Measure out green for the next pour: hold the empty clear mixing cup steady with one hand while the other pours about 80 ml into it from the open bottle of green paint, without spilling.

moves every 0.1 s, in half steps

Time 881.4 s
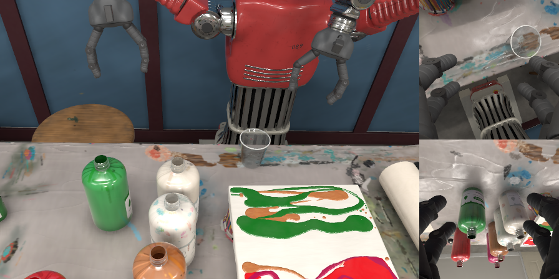C543 R455618429514593466598492519099t518441648i518555649m482555649r482445649e433584526 L570632436475591468406485532086t518554648i518453648m482453648r482547648e660577487

R458574449469490491500 L481558517476524513500t500502499
R462572451469490491500 L482552515476522515500
R463570453467488491500 L485550514476522515500e529522502
R467566456467488491500 L483548511476522513500
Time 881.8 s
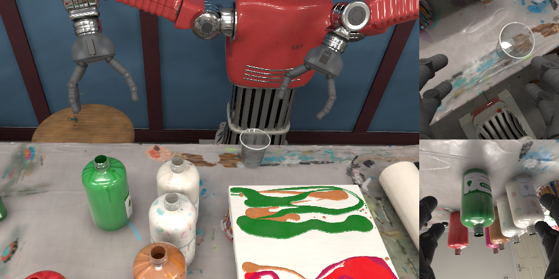C543 R447634418524582447595491530116t518434647i518566647m482566647r482434647e423603527 L566644438460581458415484550093t518555647i518446647m482446647r482554647e667582486

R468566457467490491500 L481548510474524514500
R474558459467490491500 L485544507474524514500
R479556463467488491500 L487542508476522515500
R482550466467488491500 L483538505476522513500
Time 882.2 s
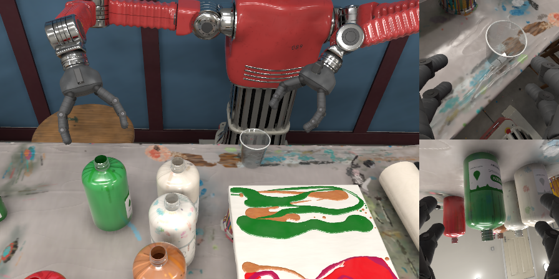C543 R442647408535565432591493540116t518434647i518566647m482566647r482434647e417627527 L562654440444568452427487567093t518555647i518446647m482446647r482555647e672590484

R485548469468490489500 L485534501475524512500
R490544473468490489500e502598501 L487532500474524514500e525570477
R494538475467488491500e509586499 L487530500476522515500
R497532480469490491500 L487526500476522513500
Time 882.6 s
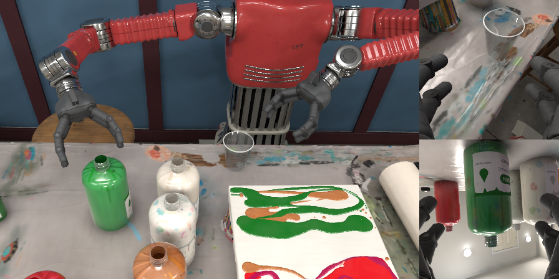C543 R441656402546544423587497549116t518434647i518566647m482566647r482434647e417648527 L558661440430552452441494580093t518555647i518446647m482446647r482555647e677604479

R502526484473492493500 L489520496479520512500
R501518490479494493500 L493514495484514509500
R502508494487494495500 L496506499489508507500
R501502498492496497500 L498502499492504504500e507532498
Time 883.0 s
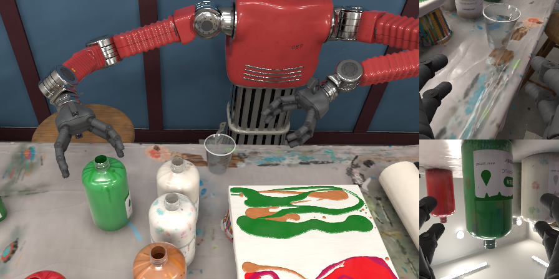C543 R441660399551531420584500554116t518434647i518566647m482566647r482434647e421662525 L556664439422543454449500586093t518555647i518446647m482446647r482555647e681617477

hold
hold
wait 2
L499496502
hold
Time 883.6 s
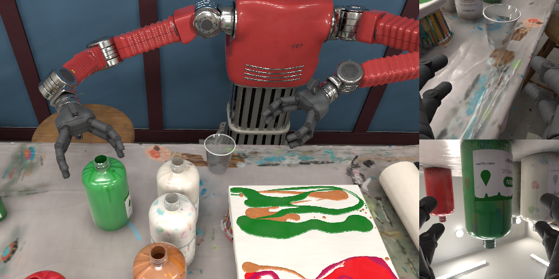C543 R441660399551531420584500554116t518434647i518566647m482566647r482434647e421663525 L556664439422542454449500586093t518555647i518446647m482446647r482555647e681619477

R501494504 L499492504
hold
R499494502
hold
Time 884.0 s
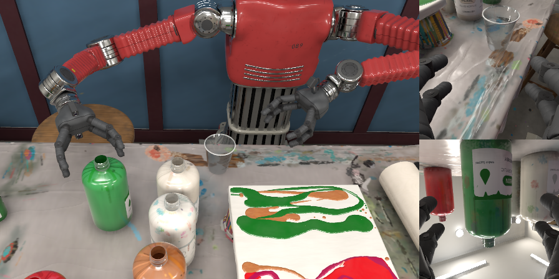C543 R441659400551531420584500554116t518434647i518566647m482566647r482434647e421663526 L556663439422542454449500586093t518555647i518446647m482446647r482555647e681619477

hold
R504502495 L484502497e490520486
R509508486 L465508490e476536471
R516514474 L446514479
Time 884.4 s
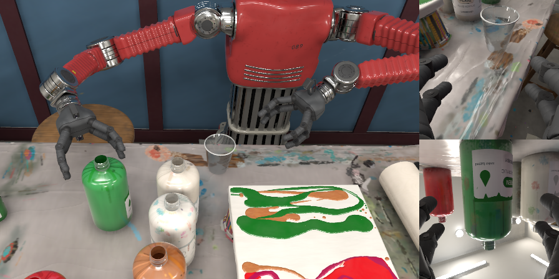C543 R442661398551531420584500554116t518434647i518566647m482566647r482434647e421663524 L553665438422543454449500586093t518555647i518446647m482446647r482555647e678622474

R520514467 L435516475
R521514463 L430518476
R522514461 L426518474e427522460
R523510464 L429516473e427516466
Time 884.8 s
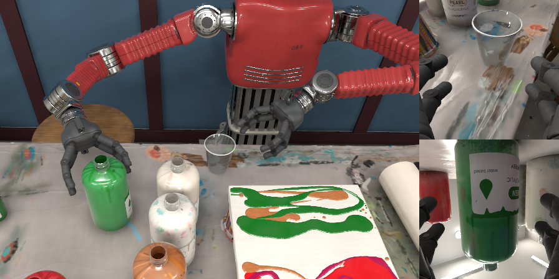C543 R447664389552531420584500554116t518434647i518566647m482566647r482434647e424665516 L537669432422543454449500586093t518555647i518446647m482446647r482555647e663628464

R525506464 L431516474e432518470
R523506464 L435516473e435520475
R523502466t500503500i500499500m500499500r500501500 L440512472t500496500i500502500m500502500r500498500e443514480
R517496474t500507500i500496500m500496500r500504500 L450504478t500493500i500505500m500505500r500495500e448508486
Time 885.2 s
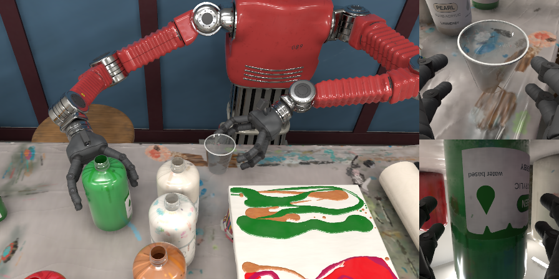C543 R452666381552531420584500554116t518434647i518566647m482566647r482434647e428668508 L523673425422543454449500586092t518554647i518446647m482446647r482554647e649631459

R513498481t500506500 L462506482
R508498488i500496500m500496500r500504500 L477502488t500497500i500505500m500505500r500495500
R506496494i500496500m500496500r500504500 L487498495i500505500m500505500r500495500
R503496497t500501500i500496500m500496500r500504500 L494496498
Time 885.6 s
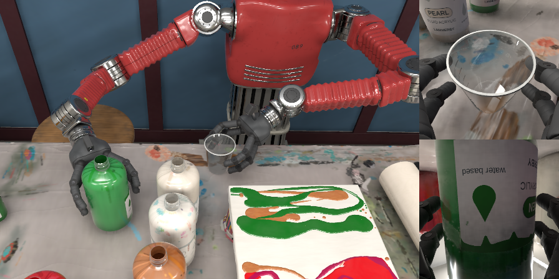C543 R455666378551531420584500554105t518440647i518561647m482561647r482439647e430669505 L517674422422542454449500586081t518548647i518452647m482452647r482549647e643632457

Rt500502500i500496500m500496500r500504500 Lt500499500i500503500m500503500r500497500
Rt500503500 Lt500498500
Rt500501500i500497500m500497500r500503500 Lt500499500i500504500m500504500r500496500
Rt500505501i500491501m500491501r500509501 Lt500495500i500510500m500510500r500490500
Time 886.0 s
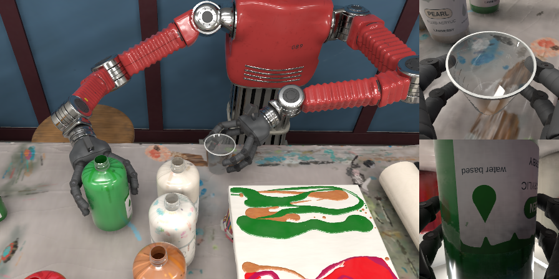C543 R455666378551531420584500554098t518442647i518556647m482556647r482444647e430669504 L517674422422542454449500586076t518547647i518456647m482456647r482545647e642632457

Rt500501500i500498500m500498500r500502500 Lt500499500i500503500m500503500r500497500
Rt500504500i500496500m500496500r500504500 Lt500496500i500503500m500503500r500497500
Ri500497499m500497499r500503499 Lt500496500i500504500m500504500r500496500
Rt500503499 Li500505500m500505500r500495500
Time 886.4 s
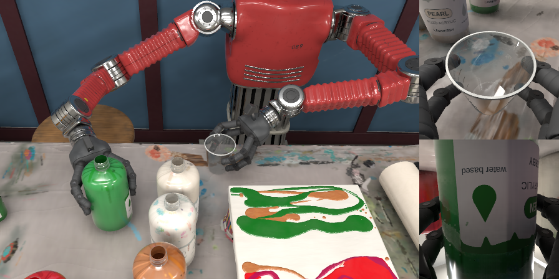C543 R455666378551531420584500554089t518447647i518551647m482550647r482450647e430669504 L517674422422542454449500586067t518543647i518460647m482461647r482539647e642632457

Rt500504500i500501500m500496500r500504500 Lt500500499i500501500m500505500r500495500
Rt500504500i500501500m500495500r500505500 Lt500500499m500501500r500499500
Rt500499500m500495500r500505500 Lt500496499i500506499m500505499r500494499
Rt500501500i500498500m500498500r500501500 Lt500493500i500510499m500509499r500491499
Rt500505500i500492500m500493500r500506500
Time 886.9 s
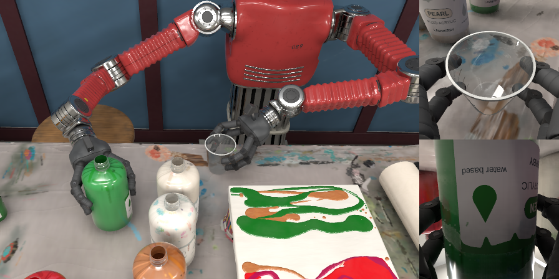C543 R455666378551531420584500554088t518448646i518552647m482548647r482452647e430669504 L517674422422542454449500586064t518541646i518461646m482464646r482537646e642632457

Rt500507500i500490500m500491500r500509500 Lr500491499
hold
Rr500509500
hold
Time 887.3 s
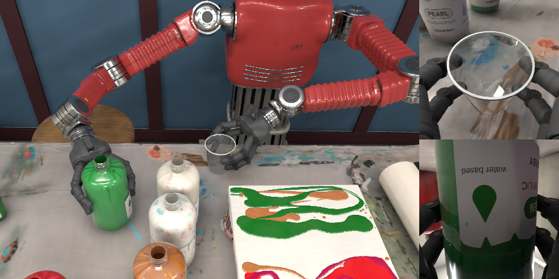C543 R455666378551531420584500554085t518449646i518550647m482547647r482453647e430669504 L517674422422542454449500586062t518540646i518462646m482465647r482537646e642632457

hold
R501490504499500502500t500514500i500480499m500480498r500520498
R499482508t500526498i500463495m500463493r500537493
R498468518500500506500t500536494i500451488m500452486r500548486
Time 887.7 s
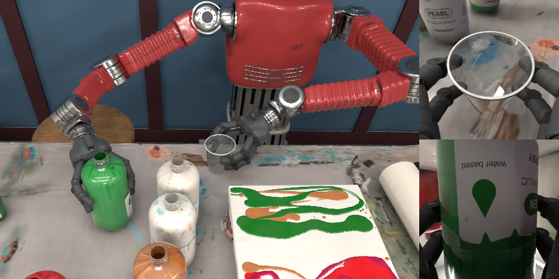C543 R455665379551532420584501554083t519450647i518549647m482543646r482457646e429668505 L517674422422542454449500586062t518540646i518462647m482465647r482537646e642632457

R500458530498500512500i500450488
R502454549498496518500m500458488r500543488
R507456566498492523500i500450487m500458488r500542488
R515458577498490529500
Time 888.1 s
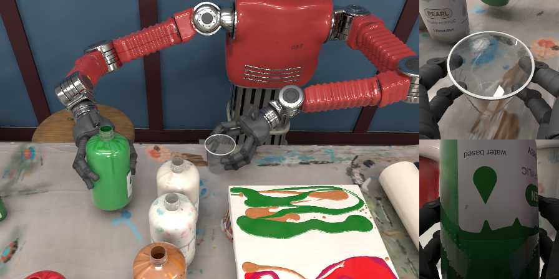C543 R455657390548538421581514557082t519451646i518549646m482542646r482459646e423660513 L517674422422542454449500586062t518540646i518462647m482465647r482537646e642632457

R525464581500488532500
R527476562501490526500
R525486543502492520500
R523488536500492517500e490430528
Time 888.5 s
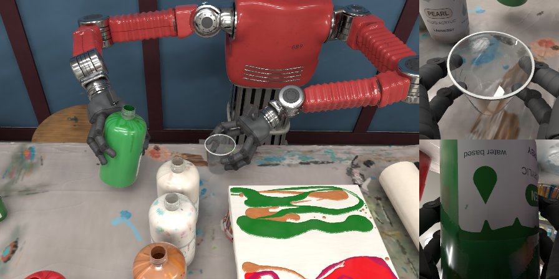C543 R461654402546547425573528562082t519451646i518549646m482542646r482459646e417644525 L517674422422542454449500586062t518540646i518462647m482465647r482537646e642632457

R525488536502490520500t499539492i500447485m500452484r500547484e495390528 Le498500499
R537490540503490527500e503380522
R546490544503490533500
R553492542505488535500
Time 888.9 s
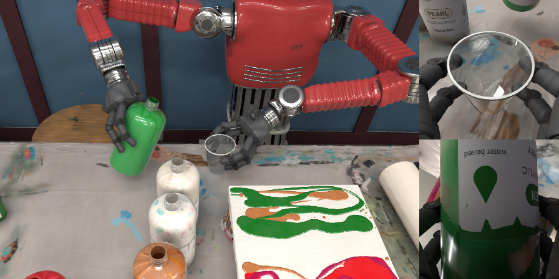C543 R470653411540558429561541568082t519452646i518550646m482542646r482460646e417621530 L517674422422542454449500586062t518540646i518462647m482465647r482537646e642632457

R551494535505490535500
R551498529505492535500
R551500524505492535500
R546502520505494535500
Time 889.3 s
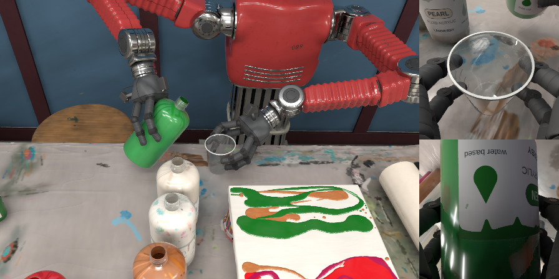C543 R480655416527569433544553573082t519452646i518550646m482542646r482460646e424600527 L517674422422542454449500586062t518540646i518462647m482465647r482537646e642632457

R541502516504494537500
R535502514502496537500
R530504512500498536500
R520504509499498534500
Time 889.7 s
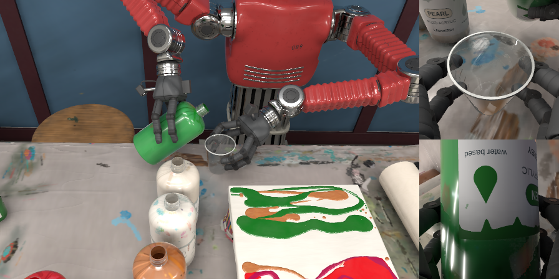C543 R487657418509575434526562574082t519452646i518550646m482542646r482460646e437582520 L517674422422542454449500586062t518540646i518462647m482465647r482537646e642632457

R513502507499498527500e531474473
R505498504498500518500
R501496504498500512500
hold
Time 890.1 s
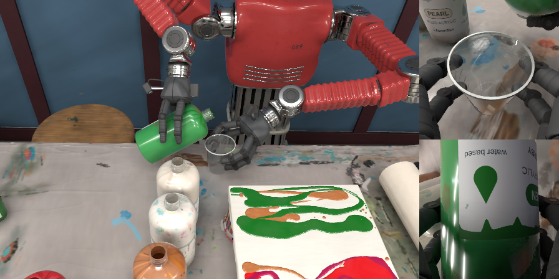C543 R488658419500575434518565573082t519452646i518550646m482542646r482460646e442578515 L517674422422542454449500586062t518540646i518462647m482465647r482537646e642632457

hold
hold
hold
hold
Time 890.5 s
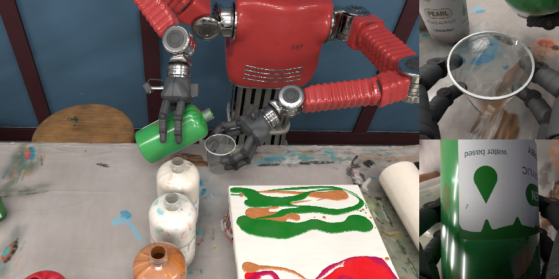C543 R488658419500575434518565574082t519452646i518550646m482542646r482460646e442578515 L517674422422542454449500586062t518540646i518462647m482465647r482537646e642632457

hold
R499492502500502506500e503500492
R499492502500502513500e505500487
R501490503501504515500e510498482
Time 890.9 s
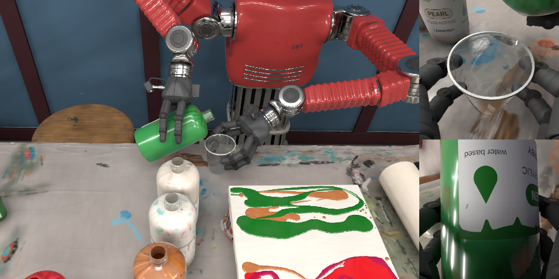C543 R488658419495575434516566573082t519452646i518550646m482542646r482460646e442578514 L517674422422542454449500586062t518540646i518462647m482465647r482537646e642632457

R501488503500506519500e512498477
R502486501500506523500e516496472
R502488501500508525500e525492466
R502488501500508525500e527492465
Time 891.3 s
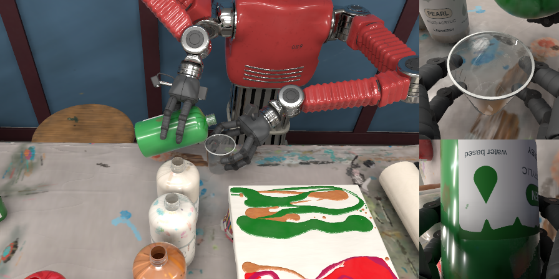C543 R488656418479573435509568573082t519452646i518550646m482542646r482460646e445577508 L517674422422542454449500586062t518540646i518462647m482465647r482537646e642632457

R502486501500508525500e527494465
R502486501500508525500e526496462
R504488499498506523500e523500464
R502488501499504521500e523498472
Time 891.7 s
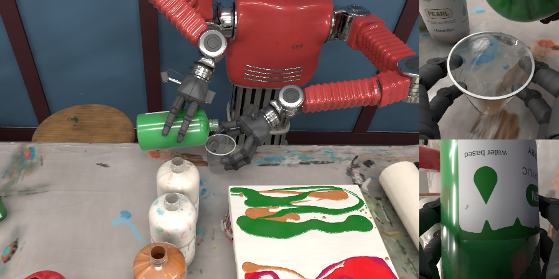C543 R488655418463567436500569572082t519452646i518550646m482542646r482460646e450577500 L517674422422542454449500586062t518540646i518462647m482465647r482537646e642632457

R501488503498502518500e521498478
R503488503498502516500e515500482
R503488503500502513500e512502483
R501490503500500511500e507504487
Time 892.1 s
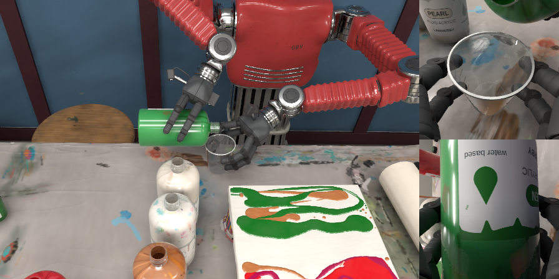C543 R488653418455562436493569572082t519452646i518550646m482542646r482460646e454577496 L517674422422542454449500586062t518540646i518462647m482465647r482537646e642632457

R501488503499500510500e504504489
R503492503499500508500e502506488
R503492503500500506500e499508491
Re494510494
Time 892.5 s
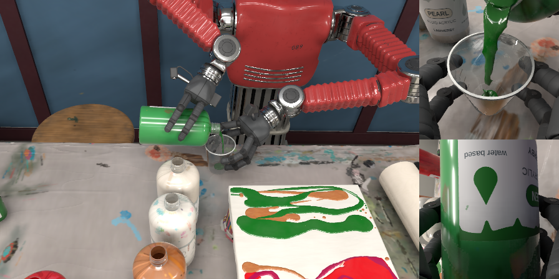C543 R488652418452559435489569571082t519452646i518550646m482542646r482460646e454578494 L517674422422542454449500586062t518540646i518462647m482465647r482537646e642632457

R501494503499500502500
Re492514493
R501494503499500502500
R499494504e487516495
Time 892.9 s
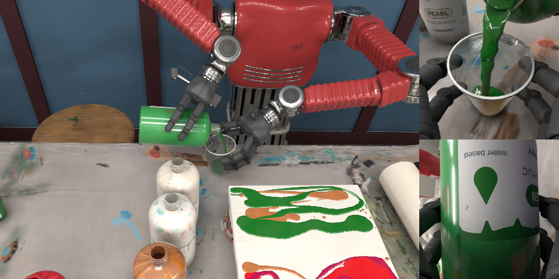C543 R488652418451558435488569571082t519452646i518550646m482542646r482460646e453581492 L517674422422542454449500586062t518540646i518462647m482465647r482537646e642632457

Re487518493
R501494503e492516493
Re491514495
hold
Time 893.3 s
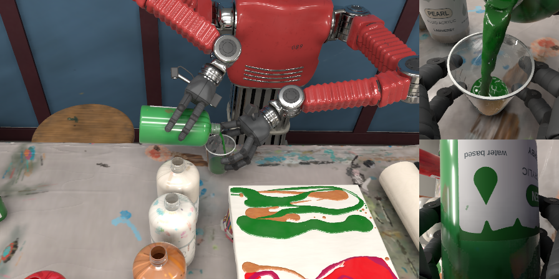C543 R488652418451558435489569571082t519452646i518550646m482542646r482460646e450584491 L517674422422542454449500586062t518540646i518462647m482465647r482537646e642632457

R501494503499500502500
hold
hold
hold
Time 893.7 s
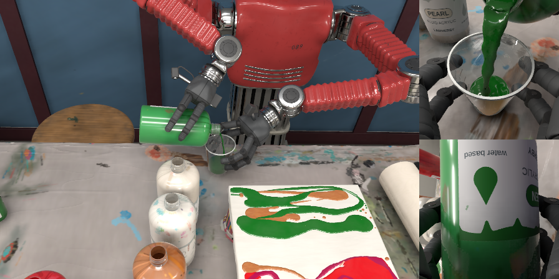C543 R488652418451558435488569571082t519452646i518550646m482542646r482460646e451584491 L517674422422542454449500586062t518540646i518462647m482465647r482537646e642632457

hold
hold
hold
hold
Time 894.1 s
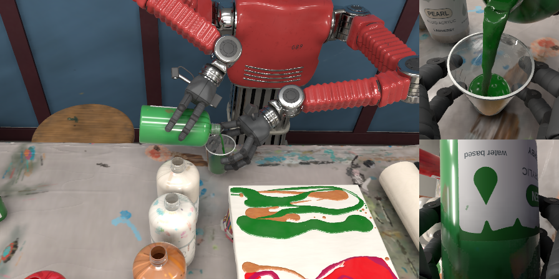C543 R488652418451558435488569571082t519452646i518550646m482542646r482460646e451584491 L517674422422542454449500586062t518540646i518462647m482465647r482537646e642632457

hold
hold
hold
hold
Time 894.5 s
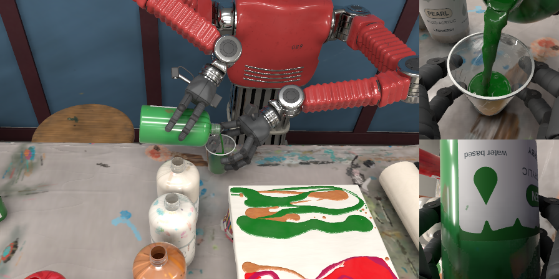C543 R488652418451558435488569571082t519452646i518550646m482542646r482460646e451584491 L517674422422542454449500586062t518540646i518462647m482465647r482537646e642632457

hold
hold
hold
hold
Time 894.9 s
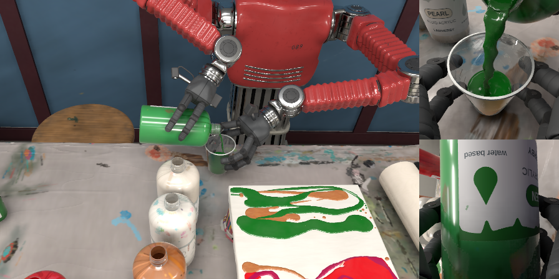C543 R488652418451558435488569571082t519452646i518550646m482542646r482460646e451584491 L517674422422542454449500586062t518540646i518462647m482465647r482537646e642632457

hold
hold
R499494504501500498500
R499498504502500488500
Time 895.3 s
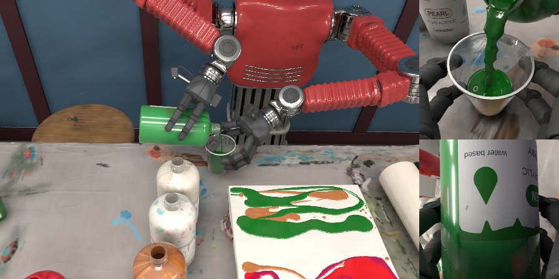C543 R488652418452559435489569571082t519452646i518550646m482542646r482460646e450584491 L517674422422542454449500586062t518540646i518462647m482465647r482537646e642632457

R497504503502500477500
R495506502502500471500
R497506503502500471500
R499506502502500471500
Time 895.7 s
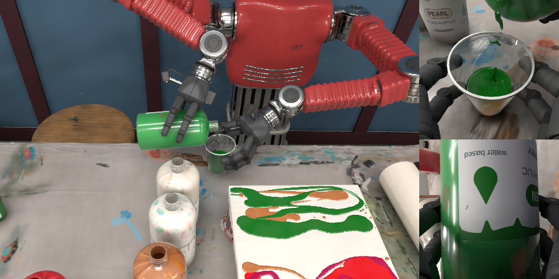C543 R487655418465569436504569572082t519452646i518550646m482542646r482460646e442590496 L517674422422542454449500586062t518540646i518462647m482465647r482537646e642632457

R501508503502500469500
R503506503502500471500
R503504503501498473500
R501498503502498475500
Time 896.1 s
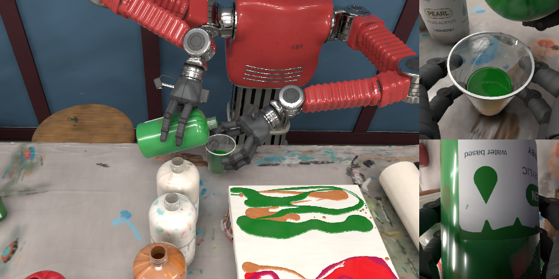C543 R488658418481576437518565573082t519452646i518550646m482542646r482460646e434597501 L517674422422542454449500586062t518540646i518462647m482465647r482537646e642632457

R495492502504500478500
R489486500502500475500
R484484498500500468500
R474482495499502466500
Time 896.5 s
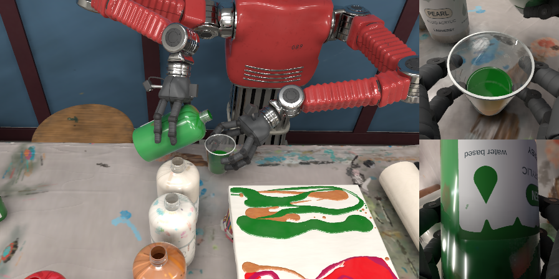C543 R486656417498579438532559574082t519452646i518550646m482542646r482460646e427605507 L517674422422542454449500586062t518540646i518462647m482465647r482537646e642632457

R467482493498504463500
R459484490497504465500
R453486488495506465500
R450488485495506466500
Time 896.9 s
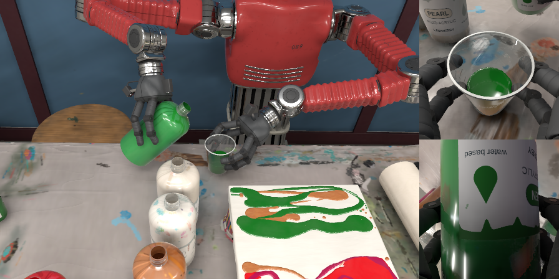C543 R477654414518575436550549571082t519452646i518550646m482542646r482460646e420618517 L517674422422542454449500586062t518540646i518462647m482465647r482537646e642632457

R448490480497508467500
R445490474497510467500
R445492468495512466500
R448496461495512466500
